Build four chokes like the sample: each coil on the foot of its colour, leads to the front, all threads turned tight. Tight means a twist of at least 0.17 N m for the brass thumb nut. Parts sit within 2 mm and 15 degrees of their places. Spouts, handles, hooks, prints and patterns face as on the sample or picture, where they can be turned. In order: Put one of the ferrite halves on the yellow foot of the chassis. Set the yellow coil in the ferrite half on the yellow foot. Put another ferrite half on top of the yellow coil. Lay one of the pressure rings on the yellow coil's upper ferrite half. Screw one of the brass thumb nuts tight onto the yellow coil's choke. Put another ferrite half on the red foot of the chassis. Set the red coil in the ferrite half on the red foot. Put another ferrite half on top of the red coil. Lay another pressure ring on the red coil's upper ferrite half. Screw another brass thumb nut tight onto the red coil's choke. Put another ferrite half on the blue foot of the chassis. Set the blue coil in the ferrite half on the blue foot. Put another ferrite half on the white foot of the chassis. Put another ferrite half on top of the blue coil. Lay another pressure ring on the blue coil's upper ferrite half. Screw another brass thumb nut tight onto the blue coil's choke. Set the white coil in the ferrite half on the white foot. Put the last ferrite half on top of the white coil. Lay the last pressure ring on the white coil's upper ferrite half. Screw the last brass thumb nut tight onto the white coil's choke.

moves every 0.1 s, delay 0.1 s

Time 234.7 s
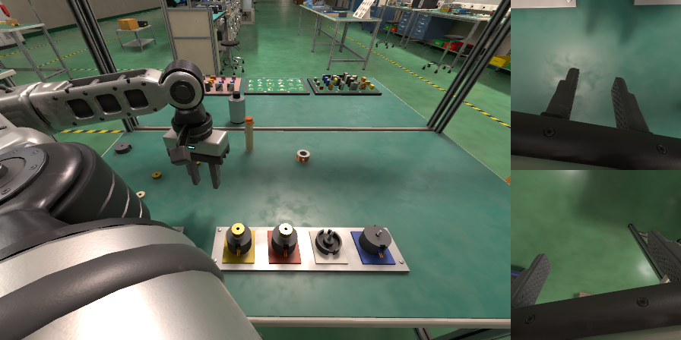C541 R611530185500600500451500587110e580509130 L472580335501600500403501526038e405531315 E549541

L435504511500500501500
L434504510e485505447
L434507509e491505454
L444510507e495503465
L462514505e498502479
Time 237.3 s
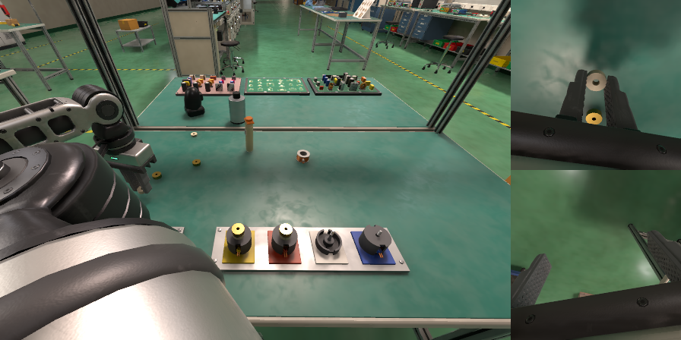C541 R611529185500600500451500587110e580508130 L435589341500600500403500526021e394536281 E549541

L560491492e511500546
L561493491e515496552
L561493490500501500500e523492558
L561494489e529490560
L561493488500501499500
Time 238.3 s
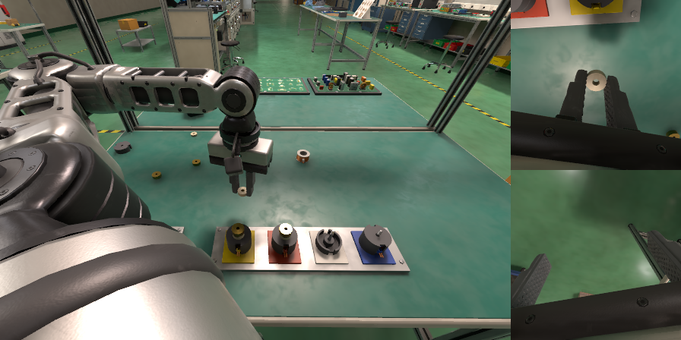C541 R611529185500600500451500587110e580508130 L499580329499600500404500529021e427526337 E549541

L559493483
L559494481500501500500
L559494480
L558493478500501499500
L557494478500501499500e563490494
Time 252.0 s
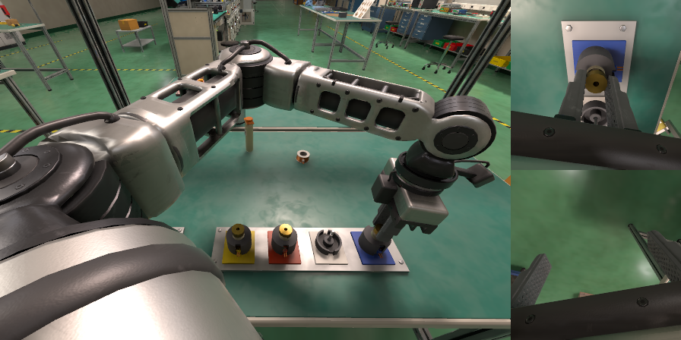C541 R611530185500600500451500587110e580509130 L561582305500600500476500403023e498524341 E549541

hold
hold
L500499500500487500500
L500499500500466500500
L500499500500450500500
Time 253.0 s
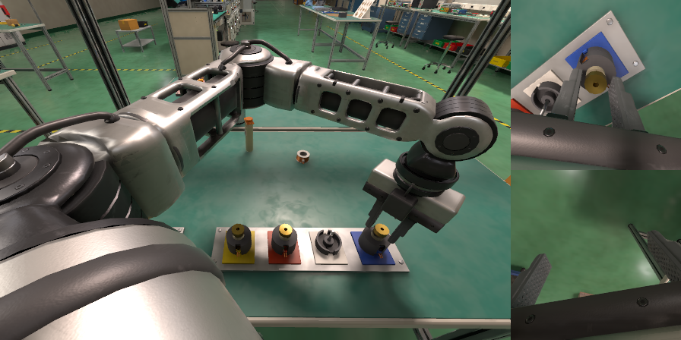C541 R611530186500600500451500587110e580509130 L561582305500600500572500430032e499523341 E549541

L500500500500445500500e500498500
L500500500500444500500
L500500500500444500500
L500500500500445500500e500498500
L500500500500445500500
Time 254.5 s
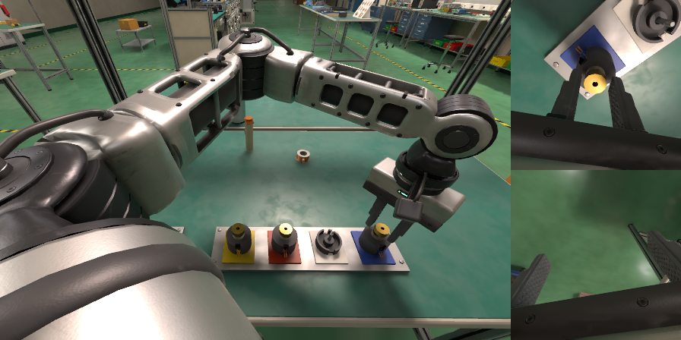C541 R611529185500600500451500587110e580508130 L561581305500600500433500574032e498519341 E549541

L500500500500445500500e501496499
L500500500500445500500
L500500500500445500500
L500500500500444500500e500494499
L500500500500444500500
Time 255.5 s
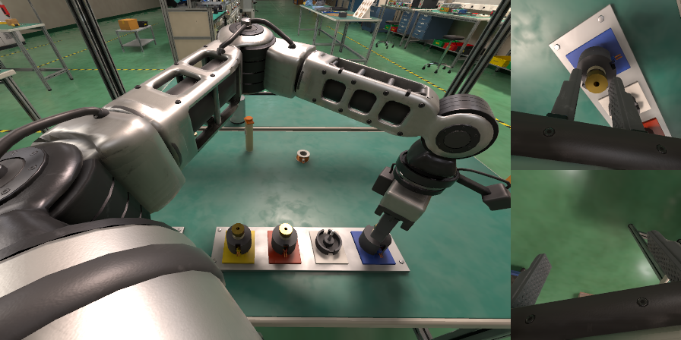C541 R611529185500600500451500587110e580509130 L561581305500600500430500429032e499517340 E549541

hold
hold
hold
L500500500500513500500
L500500500500534500500
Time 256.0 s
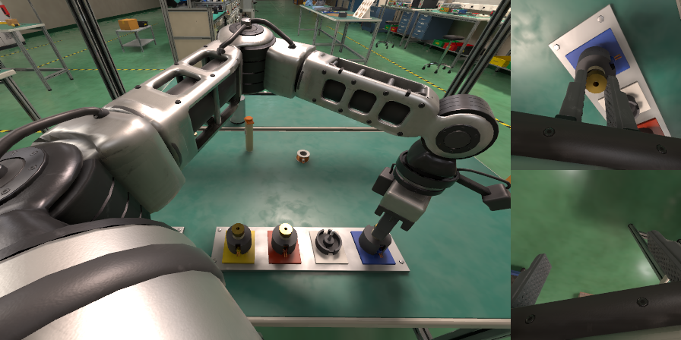C541 R611529185500600500451500587110e580509130 L561581305500600500429500430022e499517340 E549541

L500500500500550500500e499502501
L500500500500555500500
L500500500500555500500
L500500500500555500500e500501500
L500500500500555500500
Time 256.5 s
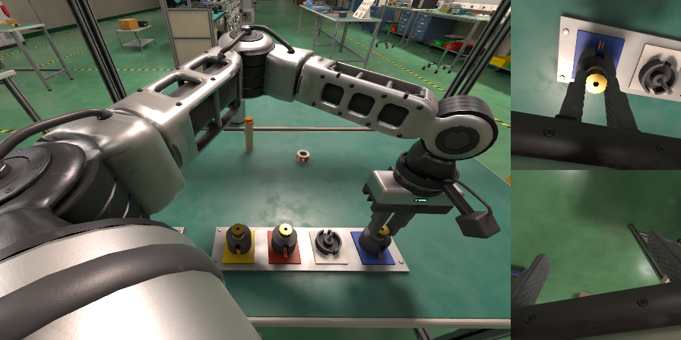C541 R611530185500600500451500587110e580509130 L561582305500600500400500505022e499519341 E549541

L500501500500556500500
L500501500500556500500
L500501500500555500500e499503501
L499501500500555500500
L499501500500556500500
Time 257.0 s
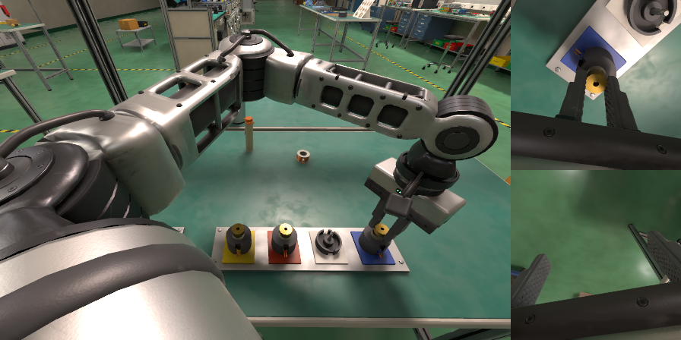C541 R611530185500600500451500587110e580509130 L561582305500600500461500592022e499520341 E549541

L499501500500556500500e500501500
L499501500500555500500
L499501500500555500500
L499501501500555501500
L499501501500555501500e500500500
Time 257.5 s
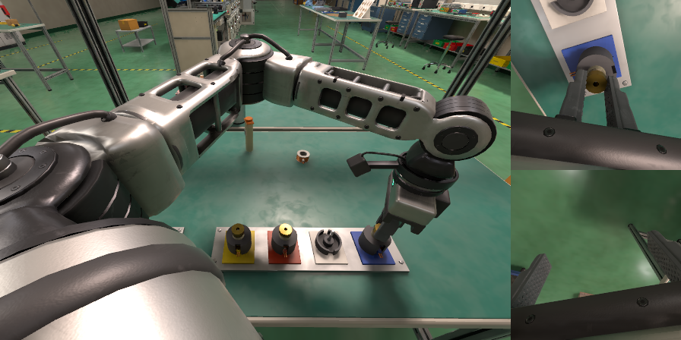C541 R611530185500600500451500587110e580509130 L561582305500600500559500581022e498521341 E549541

L499501501500555500500
L500501501500556500500
L500501501500556500500
L500501501500555500500e500500500
L500501501500555500500
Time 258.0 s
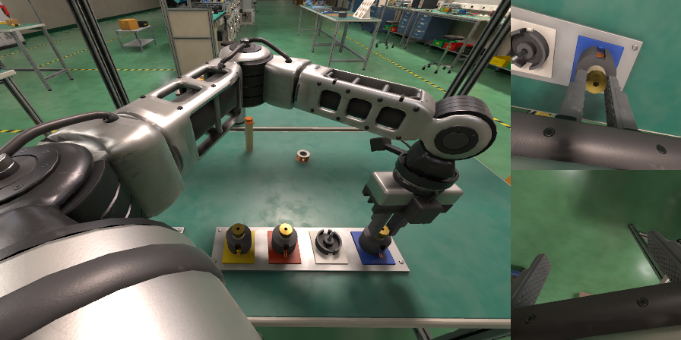C541 R611530186500600500451500587110e580509130 L561582305500600500600500491022e498523341 E549541

L500501501500555500500
L500501501500555500500
L500501501500555500500e500501500
L500501501500556500500
L500501501500556500500
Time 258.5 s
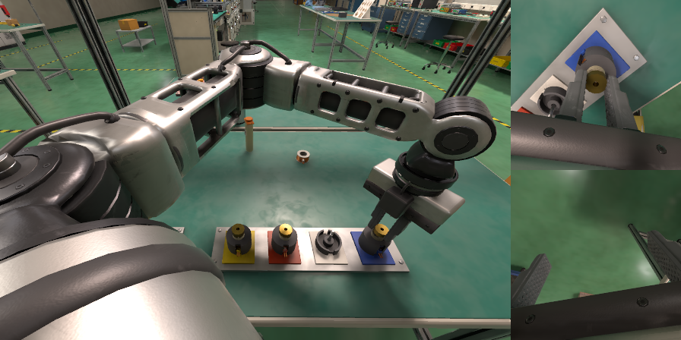C541 R611530185500600500451500587110e580509130 L561582305500600500544500410022e499524341 E549541

L500501501500555500500e500501500
L500501501500543500500
L500501500500521500500
hold
hold
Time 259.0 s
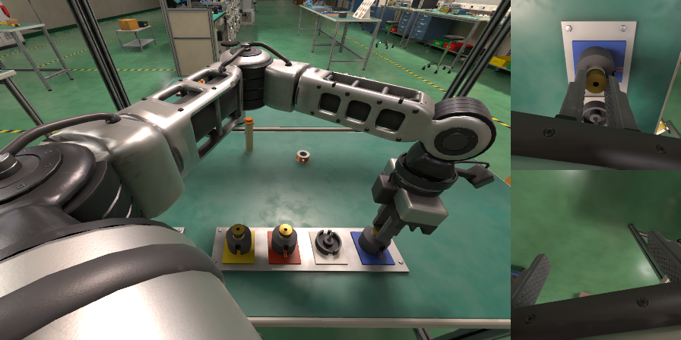C541 R611530185500600500451500587110e580509130 L561582305500600500476500403022e499524341 E549541

L500501500500500500510
hold
hold
hold
L500499500500496500500
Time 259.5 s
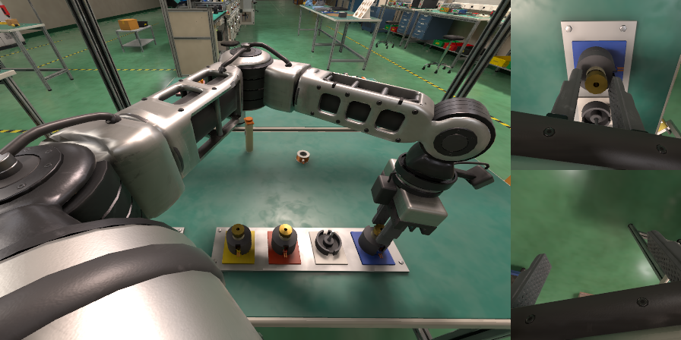C541 R611530185500600500451500587110e580509130 L561582305500600500475500403032e499524341 E549541

L500500500500477500500
L500500500500457500500e501497499
L500500500500447500500
L500499500501445500500
L500500500500445500500
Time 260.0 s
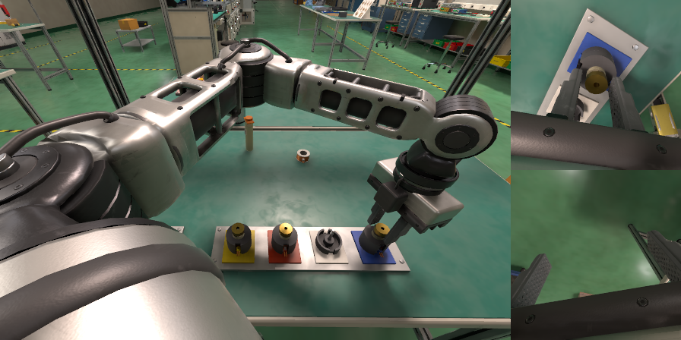C541 R611529186500600500451500587110e580508130 L561581305500600500538500407032e498523341 E549541

L500501500500445500500e500497500
L500500501500444500500
L500499500500444500500
L500500500500445500500
L500501500500445500500e501495499
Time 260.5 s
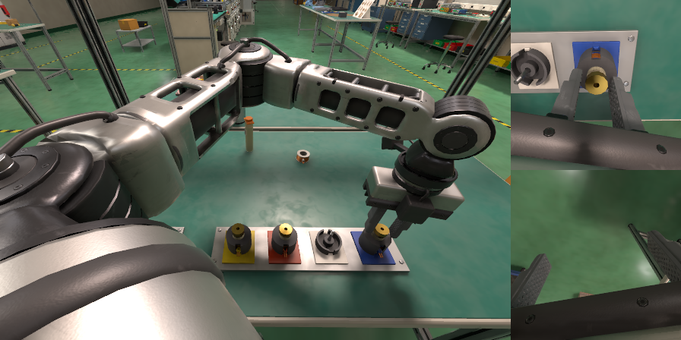C541 R611529185500600500451500587110e580509130 L561582305500600500597500474032e498523341 E549541

L500500500500445500500
L500499500500445500500
L500500500500444500500
L500501500500444500500
L500500500500445501500e502498499
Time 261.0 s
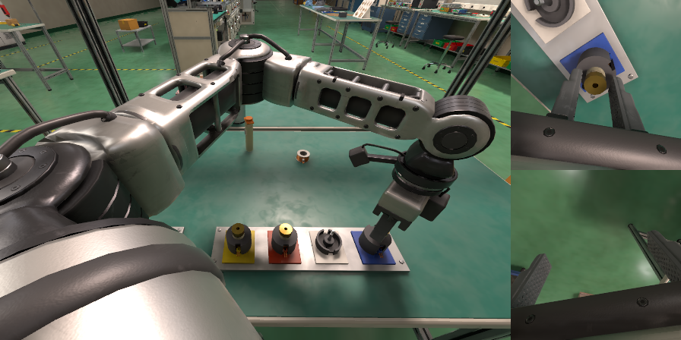C541 R611529185500600500451500587110e580508130 L561582305500600500564500577032e498522341 E549541

L500500500500445501500
L500500500500445500500e501495499
L500500499500445500500
L500499500500445500500
L500500500500444500500
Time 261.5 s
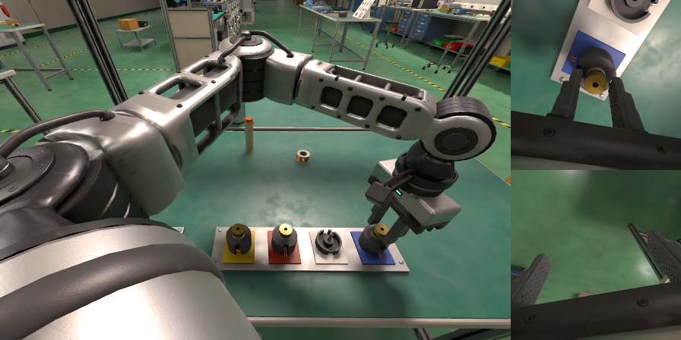C541 R611530185500600500451500587110e580509130 L561582305500600500468500595032e499520341 E549541

L500501500500444500500e501496499
L500500500500445500500
L500499500500445500500
L500500500500445500500
L500500500500445500500e499496500
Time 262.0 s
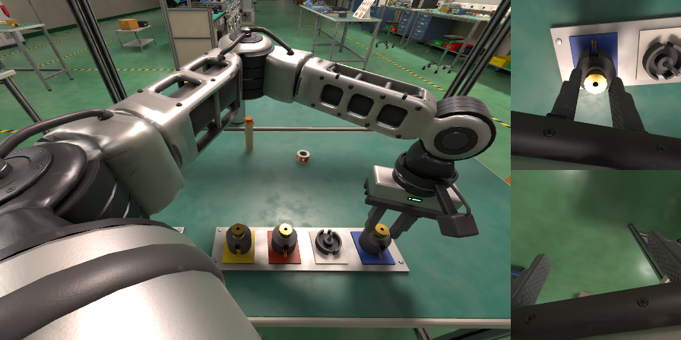C541 R611530185500600500451500587110e580509130 L561582305500600500402500522032e499519341 E549541

L500500500500445500500
L500500500500445500500
L500500500500448500500e501496499
L500500500500467500500
L500500500501488500500
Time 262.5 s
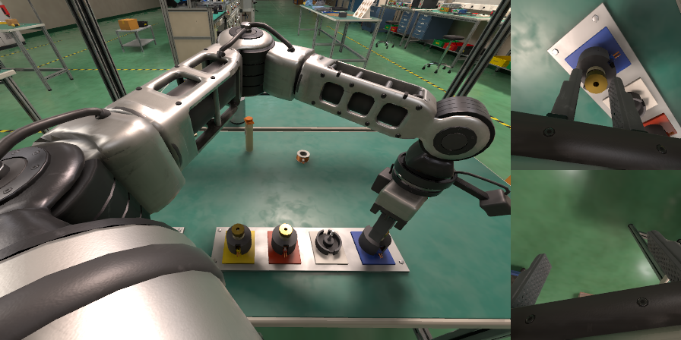C541 R611530185500600500451500587110e580509130 L561582305500600500427500432032e499518341 E549541

hold
L500500500500500500482
hold
hold
hold
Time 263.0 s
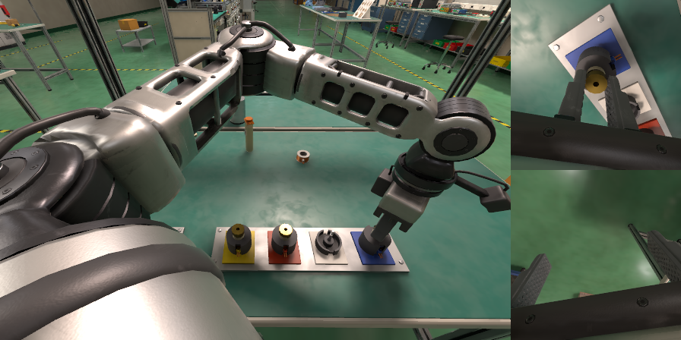C541 R611530185500600500451500587110e580509130 L561582305500600500430500429023e499517341 E549541

L500500500500504500500
L500500500500523500500
L500500500500544500500
L500500500500553500500
L500500500500555500500e500501500
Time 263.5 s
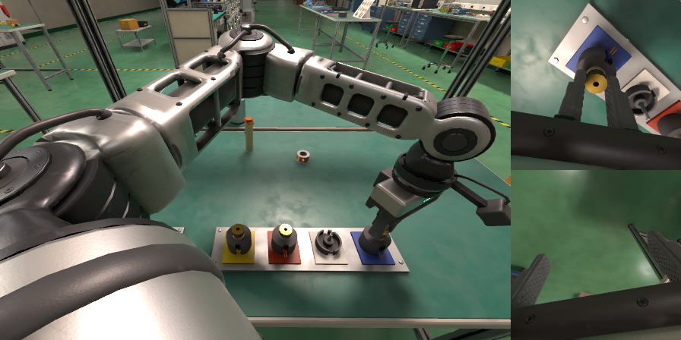C541 R611530185500600500451500587110e580509130 L561582305500600500406500465023e499518341 E549541

L500500500500555500500
L500500500500555500500
L500500500500556500500
L500500500500556500500e500500500
L499500500500555500500
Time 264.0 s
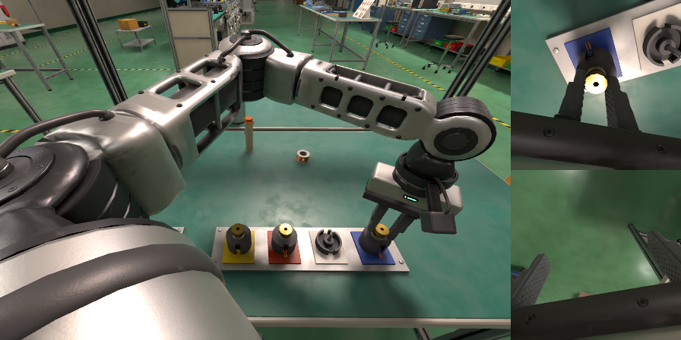C541 R611530185500600500451500587110e580509130 L561582305500600500422500562023e499520341 E549541

L499500500500555500500
L499500500500556500500
L499500500500556500500e500501500
L499500500500555500500
L499500500500555500500
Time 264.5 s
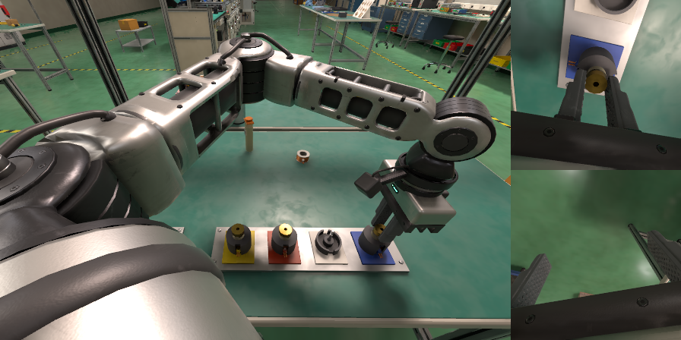C541 R611530186500600500451500587110e580509130 L561582305500600500512500599023e498521341 E549541

L499501501500555500500
L499501501500555500500e500501500
L499501501500555500500
L499501501500556500500
L499501501500556500500e500501500
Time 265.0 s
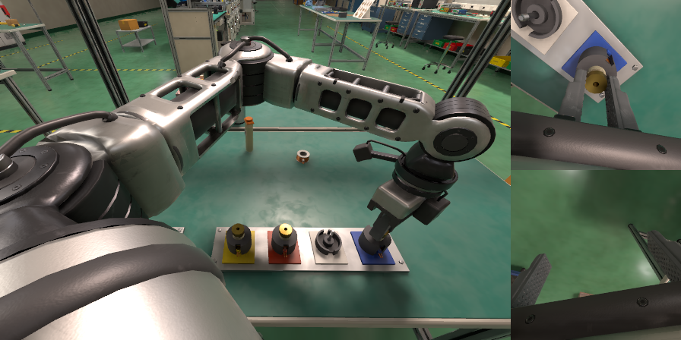C541 R611530185500600500451500587110e580509130 L561582305500600500591500541023e499522341 E549541

L500501501500555500500
L500501501500555500500
L500501501500555500500
L500501501500555500500e500501500
L500501501500555500500
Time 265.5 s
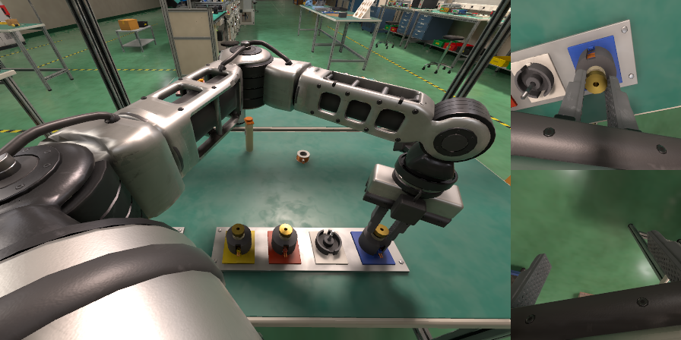C541 R611530185500600500451500587110e580509130 L561582305500600500588500452023e499524341 E549541

L500501501500556500500
L500501501500556500500e500500500
L500501501500555500500
L500501501500551500500
L500501501500533500500
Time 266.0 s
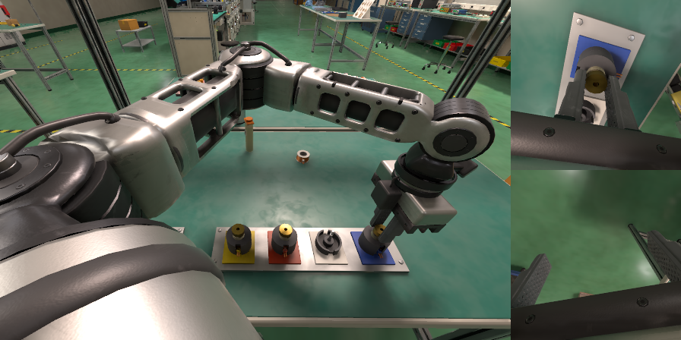C541 R611530185500600500451500587110e580509130 L561582305500600500495500400023e499524341 E549541

hold
hold
hold
L500501500500500500510
L500501500500500500509
hold
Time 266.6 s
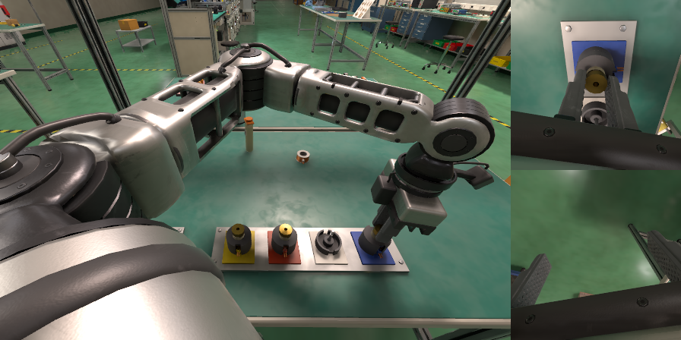C541 R611530186500600500451500587110e580509130 L561582305500600500475500403028e498525341 E549541

hold
L500499500500487500500
L500499500500466500500e500497500
L500500500500451500500
L501500500500445500500e501496499
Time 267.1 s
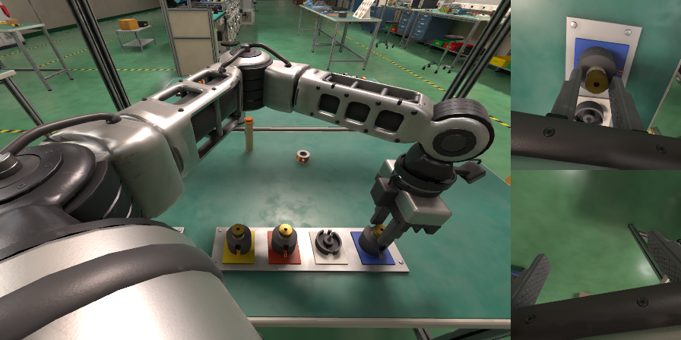C541 R611530185500600500451500587110e580509130 L561583305500600500498500400032e498524341 E549541

L500500500500444500500
L500499500500445500500
L500500500500445500500
L500501500500445500500e500497500
L500500500500445500500
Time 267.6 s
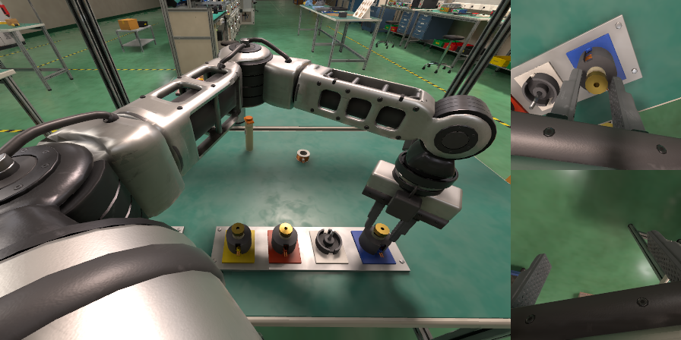C541 R611529185500600500451500587110e580508130 L561582305500600500584500446032e498523341 E549541

L500499500500444500500
L500500500500444500500
L500500500500445500500e500497500
L500500500500445501500
L500500500500445501500
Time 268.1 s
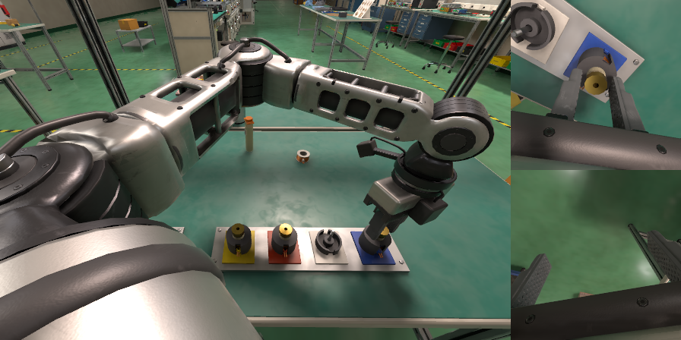C541 R611530185500600500451500587110e580509130 L561582305500600500590500544032e498522341 E549541

L500501500500445500500e501497499
L500500500500445500500
L500499500500444500500
L500500500500444500500
L500501500500445500500e501495499
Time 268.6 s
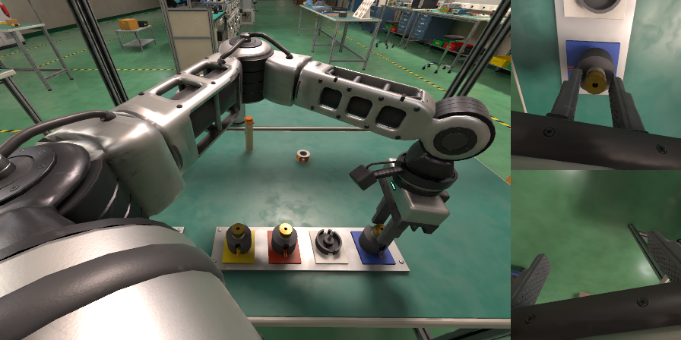C541 R611529186500600500451500587110e580509130 L561582305500600500509500600032e498521341 E549541

L500500500500445500500
L500499500500445500500
L500500500500445500500
L500500500500444500500
L500500500500444500500e501496499
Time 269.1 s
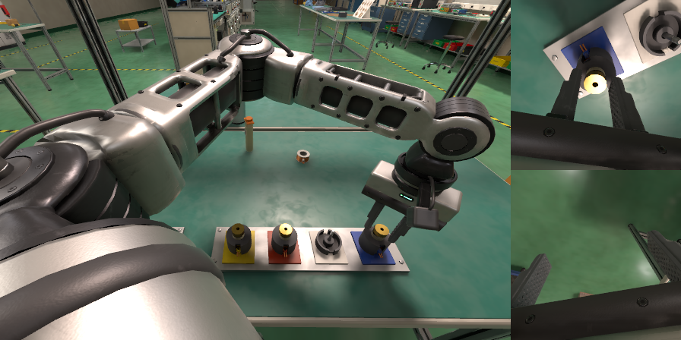C541 R611529185500600500451500587110e580509130 L561582305500600500420500559032e499520341 E549541

L500500500500445500500
L500500500500445500500
L500500500500445500500e501496499
L500500500500445500500
L500500499500457500500
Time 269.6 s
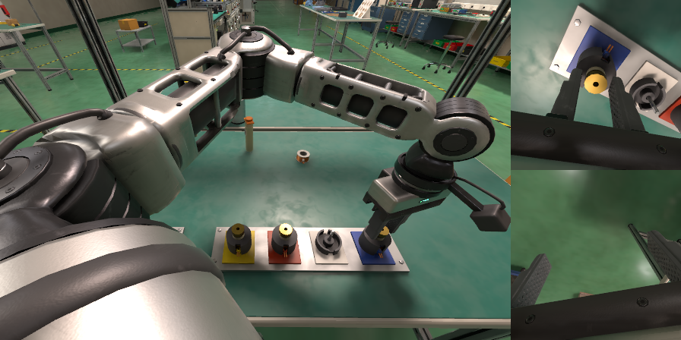C541 R611530185500600500451500587110e580509130 L561582305500600500408500462032e499518341 E549541

L500500500500478500500
L500500500
hold
L500500500500501500481
hold
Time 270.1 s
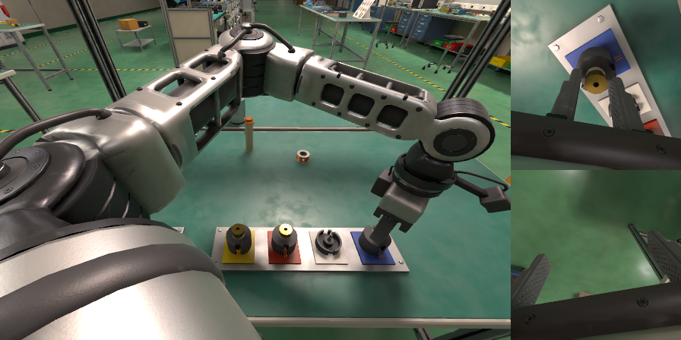C541 R611530185500600500451500587110e580509130 L561582305500600500430500429032e499518341 E549541

hold
hold
L500500500500512500500
L500500500500532500500
L500500500500547500500e500500500
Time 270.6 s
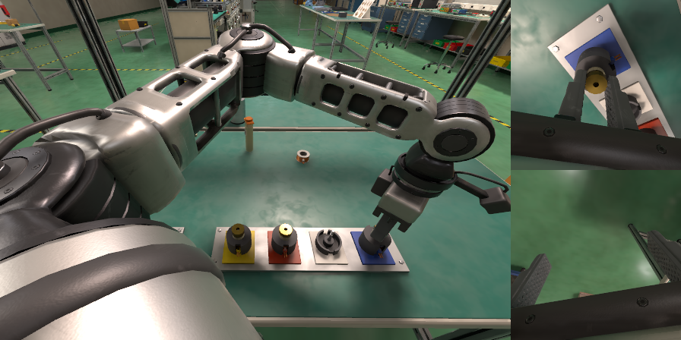C541 R611530185500600500451500587110e580509130 L561582305500600500425500434023e499518341 E549541

L500500500500552500500
L500500500500553500500
L500500500500553500500
L500500500500553500500e500501500
L500500500500553500500
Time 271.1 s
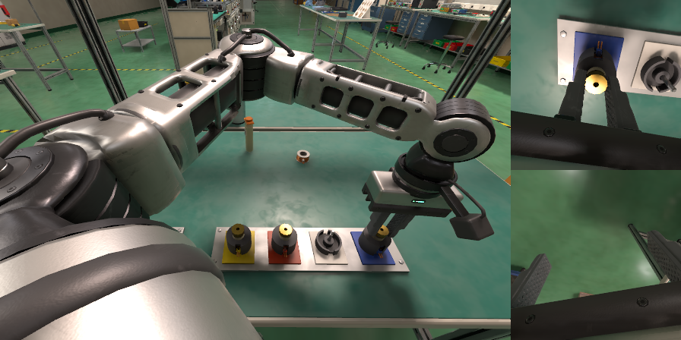C541 R611530185500600500451500587110e580509130 L561583305500600500402500521023e499520341 E549541

L500500500500553500500
L500500500500553500500
L499500500500553500500e498500501
L499500500500553500500
L499500500500553500500
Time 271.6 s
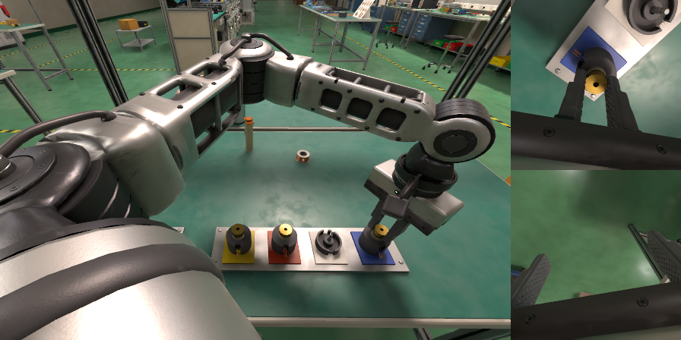C541 R611530185500600500451500587110e580509130 L561583305500600500463500593023e499521341 E549541

L499500500500553500500
L499500500500553500500e500501500
L499500501500553500500
L499500501500552500500
L499500501500552500500e500501500
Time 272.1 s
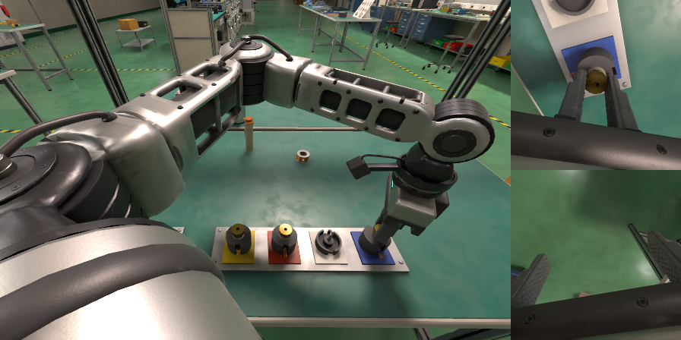C541 R611530186500600500451500587110e580509130 L561583305500600500557500582023e498522341 E549541

L499500501500553500500
L499500501500553500500
L500500501500553500500e500501500
L500500501500553500500
L500500501500553500500
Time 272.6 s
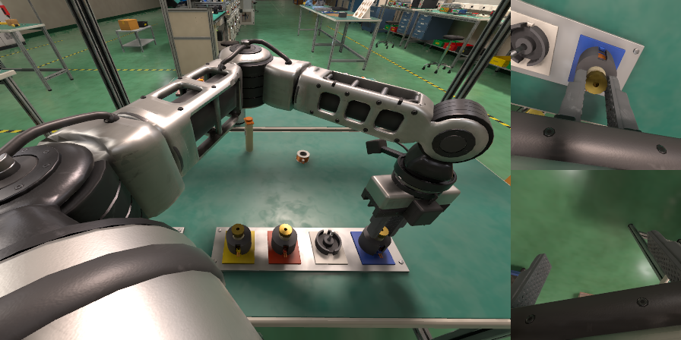C541 R611530185500600500451500587110e580509130 L561583305500600500600500509023e498523341 E549541

L500501501500553500500e500500500
L500501501500547500500
L500501501500538500500
L500501501500528500500
L500500500500495500500
